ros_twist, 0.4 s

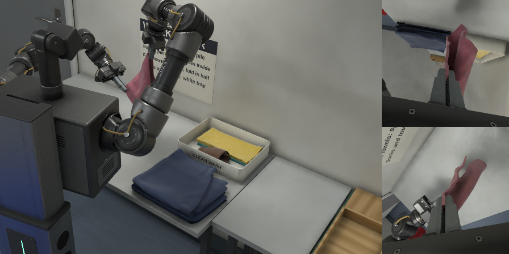R 572 -71 1139, 25 29 -93, -65 -66 -38, 3. L 567 42 968, -31 -82 -48, 94 -35 1, 3. Base. Camera -896 -768 1847, 80 28 -54, 36 -93 5

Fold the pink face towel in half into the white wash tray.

right_twist: {linear: {x: 0.016, y: -0.023, z: -0.009}, angular: {x: 0.03, y: 0.05, z: -0.26}}
right_gripper: {position: 0.000}
left_twist: {linear: {x: 0.011, y: 0.038, z: 0.043}, angular: {x: 0.34, y: -0.17, z: 0.23}}
left_gripper: {position: 0.000}
cmd_vel: {linear: {x: 0.000, y: 0.000}, angular: {z: 0.000}}
